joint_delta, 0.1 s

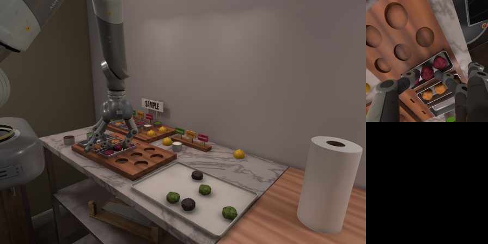R joints 21 34 50 126 -52 45 -111, 442 168 54, -2 1 -100, -92 39 3, 33, tips 0 -28 176, 30 105 172, 0 28 178, -30 97 174. Torso joints 692. Base. Camera 85 -621 392, 63 73 -28, 76 -65 3

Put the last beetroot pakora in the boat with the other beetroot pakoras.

R523473532498530527476499t500501500i500517487m500498500r500527483 B500500500
